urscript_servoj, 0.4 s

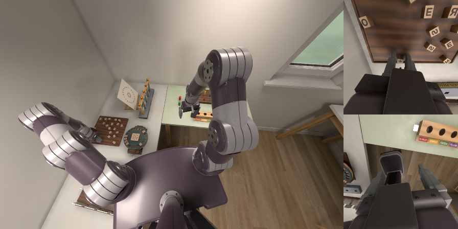R joints 4 7 34 114 0 25 -4, 358 -207 1009, 0 0 -100, 0 -100 0, 94. L joints 38 63 9 88 0 20 -68, 401 450 828, 0 -1 -100, -50 -87 1, 27. Torso joints 785. Base. Camera 9 -14 1645, 50 -12 -86, -23 -97 0
servoj([0.0652, 0.1213, 0.5949, 1.9832, 0.0009, 0.4425, -0.0661]) # right
rq_move(0) # right
servoj([0.6547, 1.1060, 0.1517, 1.5354, 0.0082, 0.3517, -1.1864]) # left
rq_move(182) # left
set_torso([0.785])
set_base([0.000, 0.000, 0.0000])

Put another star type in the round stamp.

servoj([0.6569, 1.1059, 0.1536, 1.5363, 0.0108, 0.3433, -1.1912]) # left
rq_move(255) # left
set_base([0.000, 0.000, -0.0006])
